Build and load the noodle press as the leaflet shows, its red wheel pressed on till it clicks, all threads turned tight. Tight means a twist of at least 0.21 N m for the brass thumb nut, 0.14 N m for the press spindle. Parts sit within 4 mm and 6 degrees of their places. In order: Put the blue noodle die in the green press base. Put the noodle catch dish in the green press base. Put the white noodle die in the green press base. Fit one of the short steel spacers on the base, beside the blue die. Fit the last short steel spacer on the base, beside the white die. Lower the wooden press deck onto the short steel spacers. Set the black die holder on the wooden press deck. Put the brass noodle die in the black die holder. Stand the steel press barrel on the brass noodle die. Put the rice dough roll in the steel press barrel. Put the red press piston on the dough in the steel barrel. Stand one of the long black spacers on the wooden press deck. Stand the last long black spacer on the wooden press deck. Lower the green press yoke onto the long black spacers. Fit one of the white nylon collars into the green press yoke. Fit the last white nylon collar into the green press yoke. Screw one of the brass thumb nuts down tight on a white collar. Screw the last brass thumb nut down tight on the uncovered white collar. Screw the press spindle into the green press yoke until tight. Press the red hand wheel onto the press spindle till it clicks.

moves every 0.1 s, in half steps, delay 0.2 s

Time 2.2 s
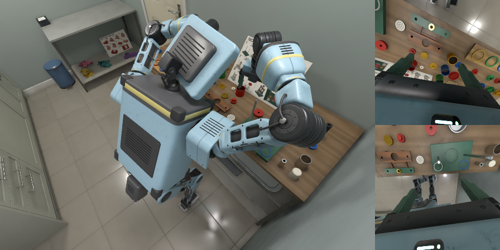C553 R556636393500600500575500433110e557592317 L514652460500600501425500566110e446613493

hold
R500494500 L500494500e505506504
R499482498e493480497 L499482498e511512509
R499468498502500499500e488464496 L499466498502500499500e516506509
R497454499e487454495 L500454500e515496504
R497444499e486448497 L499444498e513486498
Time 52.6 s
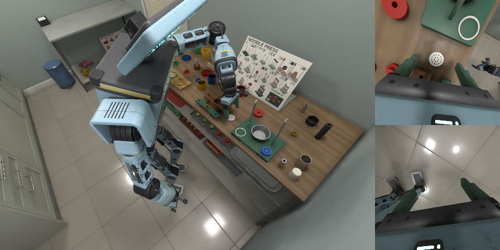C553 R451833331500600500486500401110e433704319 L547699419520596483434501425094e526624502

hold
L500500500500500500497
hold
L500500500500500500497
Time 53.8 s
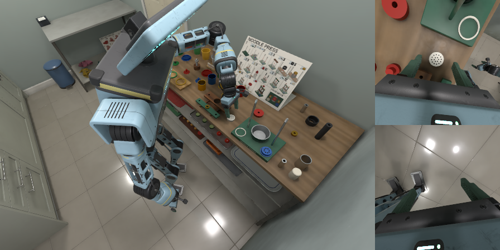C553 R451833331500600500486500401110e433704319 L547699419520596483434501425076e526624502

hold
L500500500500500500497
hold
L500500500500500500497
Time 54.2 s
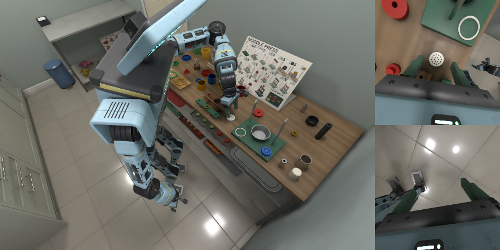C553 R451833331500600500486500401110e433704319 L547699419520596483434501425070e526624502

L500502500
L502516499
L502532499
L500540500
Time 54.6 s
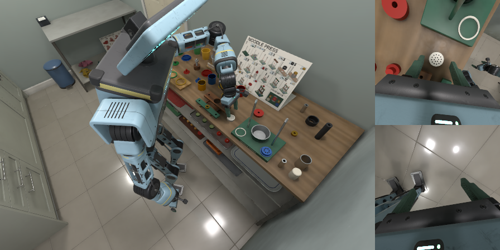C553 R451833331500600500486500401110e433704319 L547699419520596483434501425064e526624502

L500540500
L500536500
L500530500
L500518500
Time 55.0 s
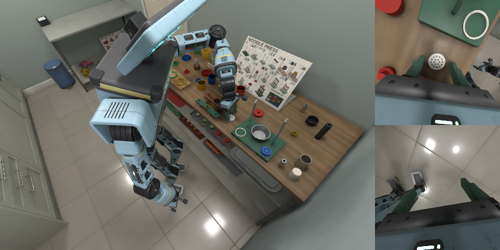C553 R451833331500600500486500401110e433704319 L547707419520597483434501425064e527629501

L500506500
hold
hold
L500500500500500500497
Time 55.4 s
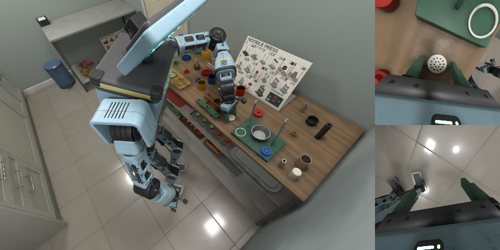C553 R451833331500600500486500401110e433704318 L547711419520596483434501425064e527631501

hold
L500500500500500500497
L500500500500500500497
L500500500500500500497
L500500500500500500497
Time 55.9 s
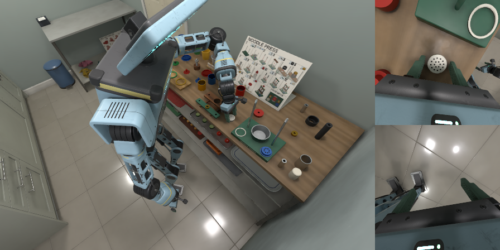C553 R451833331500600500486500401110e433704319 L547711419520596483434501425060e527631501

L500500500500500500497
L500500500500500500497
L500500500500500500497
L500500500500500500497
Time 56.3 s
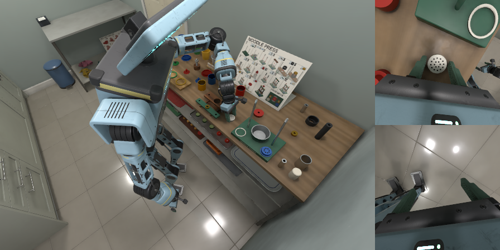C553 R451833331500600500486500401110e433704319 L547711419520596483434501425054e527631501

L500500500500500500497
L500500500500500500497
L500500500500500500497
L500500500500500500497
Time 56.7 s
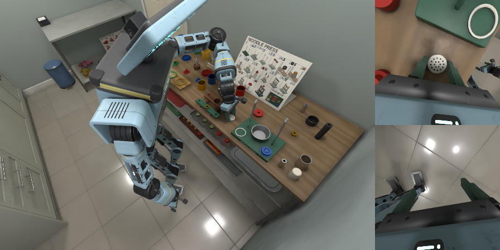C553 R451833331500600500486500401110e433704319 L547711419520596483434501425048e527631501

hold
L500500500500500500497
L500496500500500500497
L500474500500500500497
L500450500e499466506
L500444500e499462506
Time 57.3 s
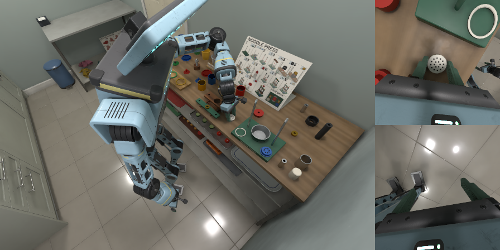C553 R451833331500600500486500401110e433704319 L547710419520597483434501425046e527631501

L500452500e499470506
L500472500
L500488500
hold
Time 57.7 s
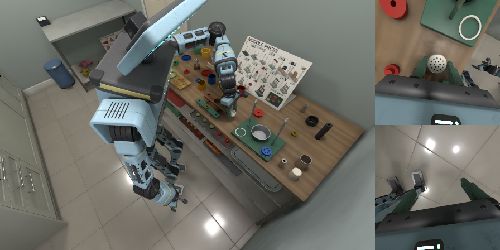C553 R451833331500600500486500401110e433704318 L547700419520596483434501425046e527625502

hold
L492496471500496500500
L483492441500494500500
L477492418500494500500
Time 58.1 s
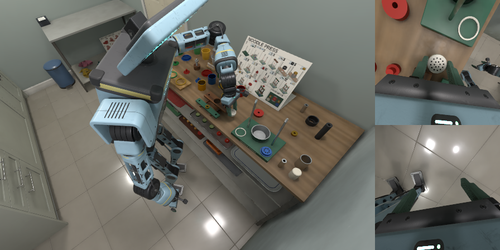C553 R451833331500600500486500401110e433704318 L547698419520596483434501425046e527624502

L478492406500492500500
L488494401500488500500e519500397
L506498406500486500500e512500402
L536510436500488500500
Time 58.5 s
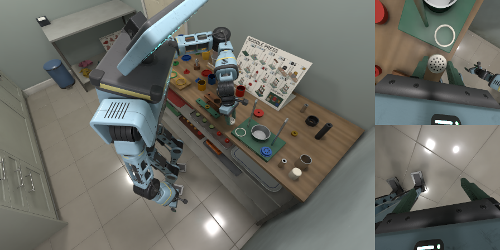C553 R451833331500600500486500401110e433704318 L542697400521597484439500421046e531625487

L561524472500488500500
L563522500499492498500
L548516513499496498500
L525508512
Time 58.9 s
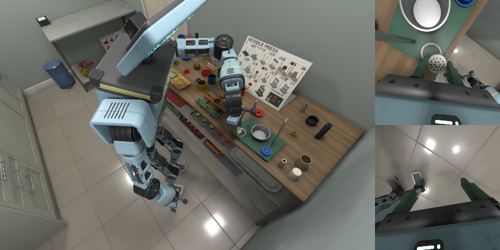C553 R451833331500600500486500401110e433704318 L551699388522597487447501415046e533627471

hold
hold
hold
L500510500
L498520501
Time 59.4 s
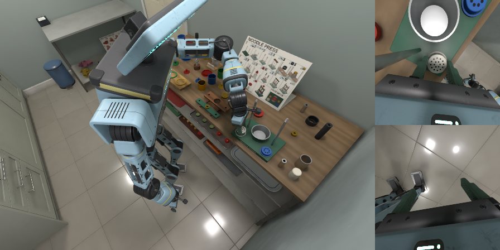C553 R451833331500600500486500401110e433704318 L556701390523596487447501415046e533629472

L497522499498500501500
L500516500
L500510500
hold
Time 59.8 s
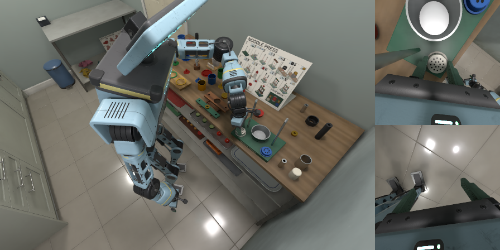C553 R451833331500600500486500401110e433704319 L556704390523596486447500415046e533631471

hold
L500502500500500500513
hold
L500500500
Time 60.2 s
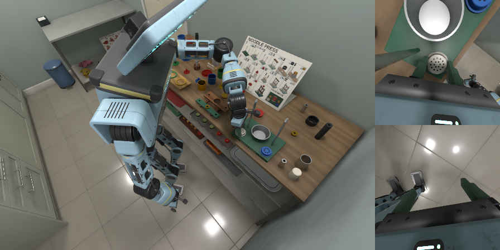C553 R451833331500600500486500401110e433704319 L556705390523596486447500415046e533631471

hold
L500480500500498500500
L500446500500496500500
L499416503500494500500e501448509
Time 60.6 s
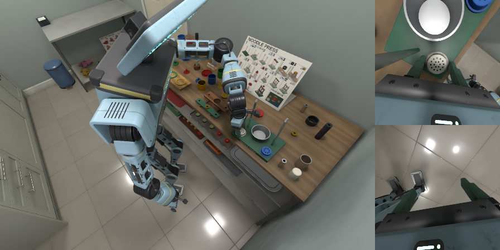C553 R451833331500600500486500401110e433704319 L556705390523596486447500415059e533631471

L500400507500490500500
L499400527500486500500
L498414557500486500500
L496434583500486500500
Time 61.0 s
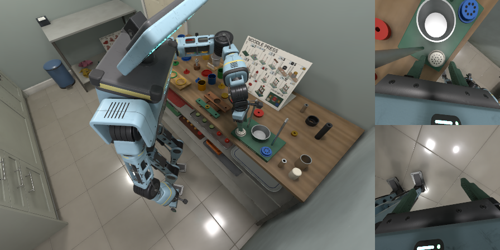C553 R451833331501600500486500401110e433704318 L556689391524596487452500412059e533622473

L497450597501486502500
L510462602501486502500e474476589
L529466599500484500500e471480581
L551468588500484500500
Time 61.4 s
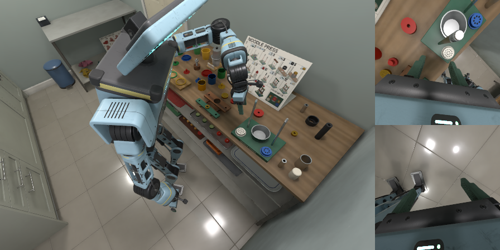C553 R451833331500600500486500401110e433704319 L555673407525596490462500408059e530613489

L571472575501486502500
L588470561501486502500
L595474549502486499500
L599482541502486499500
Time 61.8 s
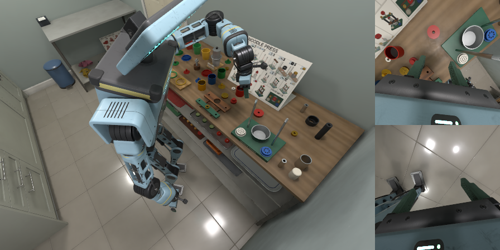C553 R451833331500600500486500401110e433704319 L566666427526596492473499404059e525611504

L599492538500486500500
L579506530500488500500
L547524519502490499500
L523526508501492497500
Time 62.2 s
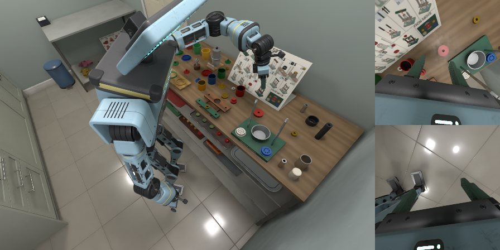C553 R451833331500600500486500401110e433704319 L587662437526597495483500401059e526611501

L508514502
hold
hold
hold
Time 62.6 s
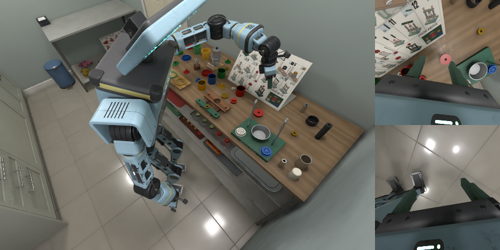C553 R451833331500600500486500401110e433704319 L594665440526596497489500401059e527614498

hold
B502499495
B506496482
B511491464
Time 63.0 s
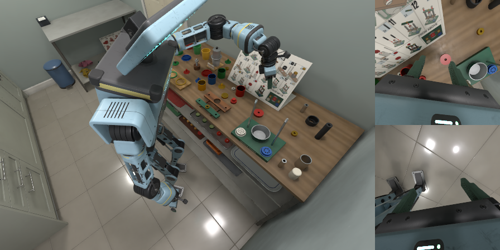C553 R451833331500600500486500401110e433704319 L594666440527596497489500401059e527614498

B516487449
L501502494 B518485441
B518485442
B516488450
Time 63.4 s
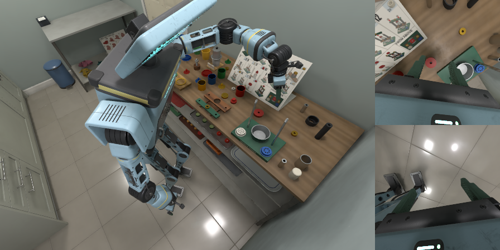C553 R446833324500600500474500403110e428704315 L601666415526596493477500403059e539614485

B511492464
B505496481
hold
hold
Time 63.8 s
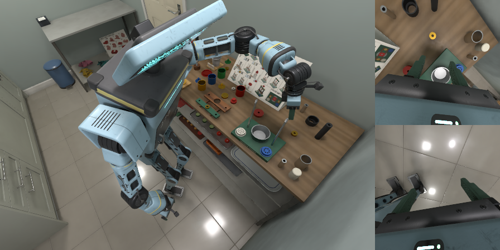C553 R440833317500600500461500408110e420704310 L606666385525596490464500407059e555614461

hold
hold
hold
hold
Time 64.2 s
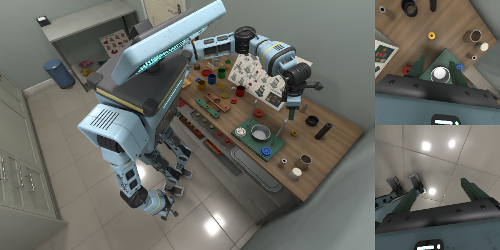C553 R439833318501600500461500408110e419704310 L606666386525596490464500407059e556614460

hold
L523508518500492493497
L546516539499484484500
L565522555500478478500
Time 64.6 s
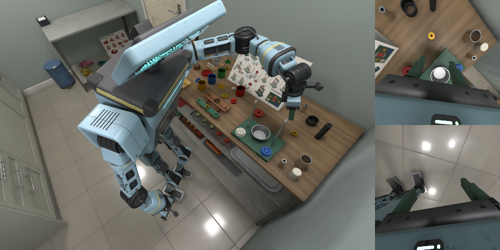C553 R439833317501600500461500408110e419704310 L606666386526596490464500407059e556614460

L575524562499474474500
L577528566498472472500
L578528567498470472497
L577526569499470471500
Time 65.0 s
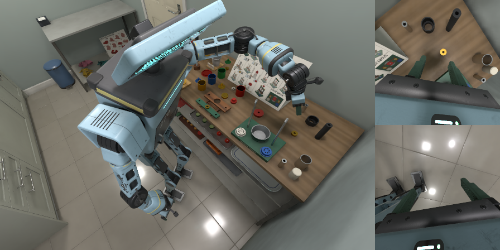C553 R439833317500600500461500408110e419704310 L621671398543590495482504402056e556616465

L576528567499472471497
L576530567499470471500e502520499
L573532566499470471497e503522491
L568534560499472471500
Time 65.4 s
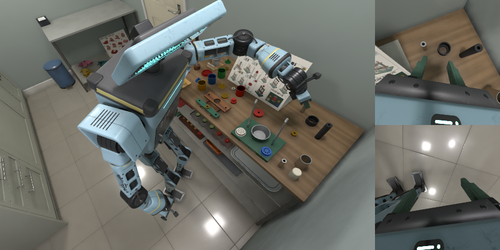C553 R439833317500600500461500408110e419704310 L638677413561579506505504400050e555621468

L559536554501472473497
L541536538502478479500
L521530520501484484497
L507518507502492492500
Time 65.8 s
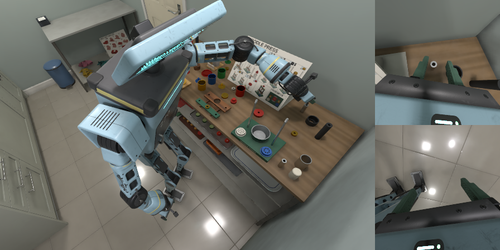C553 R439833317500600500461500408110e419704310 L652685426573565521527500404044e556628465

L500506500501498497497
L499500498
hold
hold
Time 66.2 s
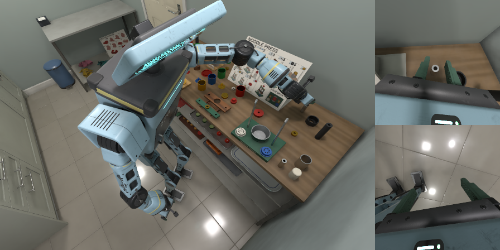C553 R439833317501600500461500408110e419704310 L654688427575561525532499405038e556631462

hold
L502518499503500501500
L502538499
L501548497
L502542499
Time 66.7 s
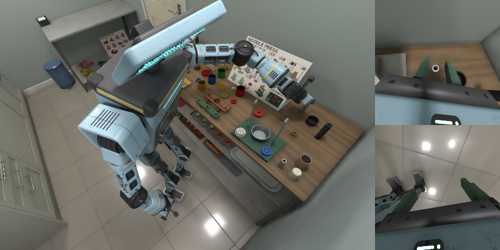C553 R439833317501600500461500408110e419704310 L654689427575561525532500405038e556632461

L500536500
L500530500
L499518498
hold
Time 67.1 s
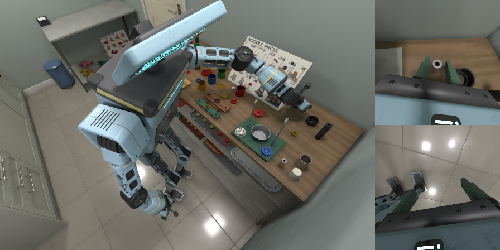C553 R439833318500600500461500408110e419704310 L654699427575561525532500405038e556638457

hold
hold
L500500500500500500495
hold
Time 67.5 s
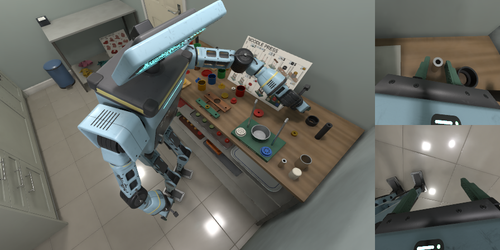C553 R439833317500600500461500408110e419704310 L654701427575561525532500405038e556639457

L500500500500500500495
hold
L500500500500500500495
hold
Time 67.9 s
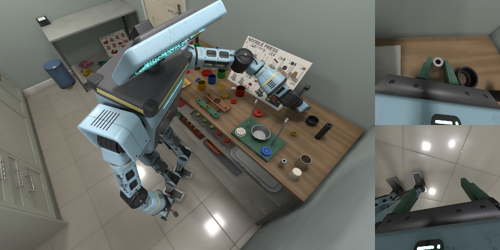C553 R439833317500600500461500408110e419704310 L654701427575561525532500405029e556639457

L500500500500500500495
hold
L500500500500500500495
hold
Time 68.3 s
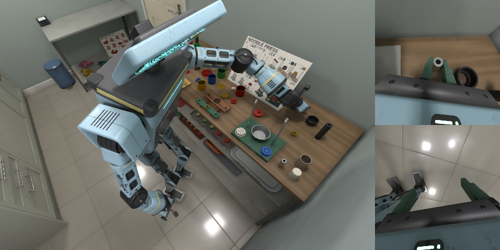C553 R439833317500600500461500408110e419704310 L654701427575561525532500405022e556639457

L500496500
L500472500
L500446500
L500440500
L498452501
L500472500
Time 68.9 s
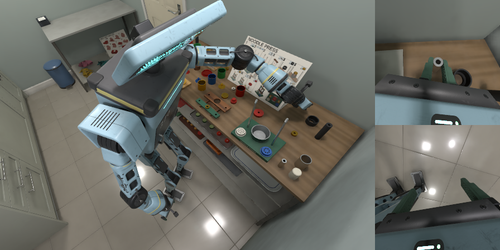C553 R439833317501600500461500408110e419704310 L654693427575561525532500405021e556636459

hold
hold
hold
L482480481500516500500e498476526
L462460459500532500500
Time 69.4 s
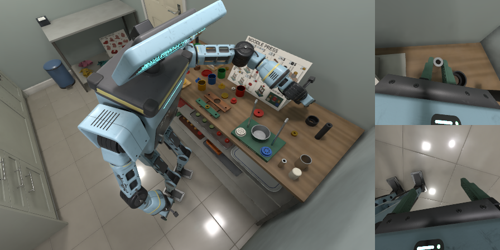C553 R439833318500600500461500408110e419704310 L654688427575561525532500405021e556632461

L447442444500542500500
L438440436500550500500
L437432430500552500500
L435434431498552501500e484460547
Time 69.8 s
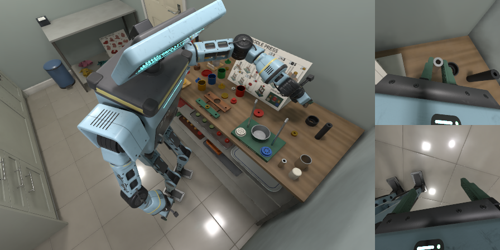C553 R439833317500600500461500408110e419704310 L647681420578561510512501401021e555626470

L432434430498554501500e484460540
L432432430500554500500e486466532
L432432430500554500500e485466527
L429434430500554500500e488468518
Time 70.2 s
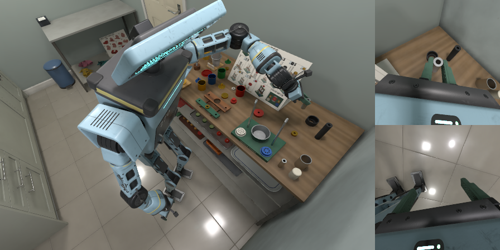C553 R439833317500600500461500408110e419704310 L632667405576561479473501404021e552618481

L428432431500554500500e489468512
L428434431500556500500e492468506
L425436430500556500500e494472499
L423440431498558501500e500482490
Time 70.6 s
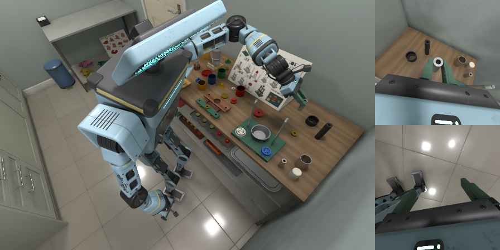C553 R439833317500600500461500408110e419704310 L616652390562562451437501422021e549611486

L423440431498560501500
L428454438500560500500
L444476454499552498500
L463504472500540500500
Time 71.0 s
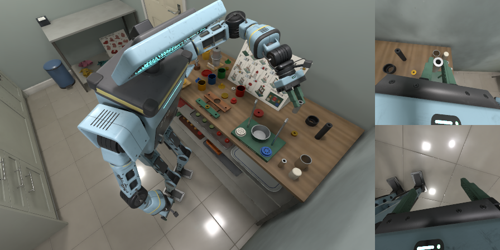C553 R439833318500600500461500408110e419704310 L600639375535562430410501456021e549606484

L484510487498522501500
hold
hold
hold
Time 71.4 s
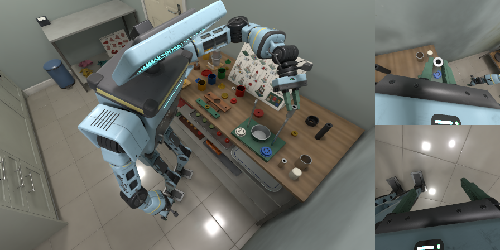C553 R439833318500600500461500408110e419704310 L591637368513562422401501485021e551611480

L501510502
L501518502502500499500
L500520500
L500516500
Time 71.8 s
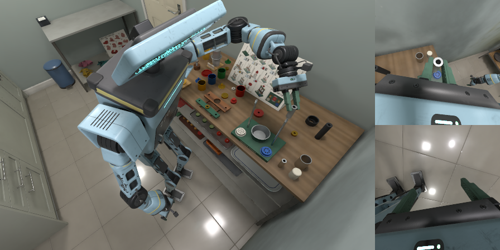C553 R439833317500600500461500408110e419704310 L591638368513561422401501485021e551611480

L500514500
L500514500
L500514500
L500512500
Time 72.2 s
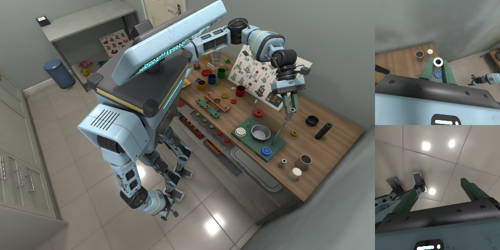C553 R439833317500600500461500408110e419704310 L591642368513562422401502485021e551612481

L500506500
L500502500
hold
hold
